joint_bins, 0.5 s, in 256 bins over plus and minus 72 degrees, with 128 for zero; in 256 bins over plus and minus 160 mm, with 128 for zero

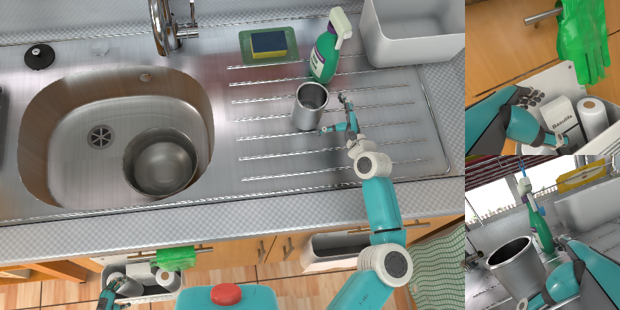R joints 82 57 -64 61 112 -24 44, 537 -277 814, 58 77 -26, 80 -60 0, 63, tips 11 -25 70, 14 87 70, 3 87 71, -9 88 68, -21 83 54. L joints 9 70 -74 78 54 50 39, 232 260 481, 30 -58 -75, -93 0 -37, 56, tips 10 2 82, 14 -64 83, 3 -64 83, -8 -65 80, -19 -64 70. Torso joints 270. Camera 102 -11 1676, 38 -4 -92, -11 -99 0

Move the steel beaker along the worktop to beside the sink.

106 123 153 128 149 135 104 255 128 128 128 128 128 128 128 128 128 128 128 128 128 128 128 128 128 128 128 128 128 128 228 128 128 128 128 128 128 128 128 128 128 128 128 128 128 128 128
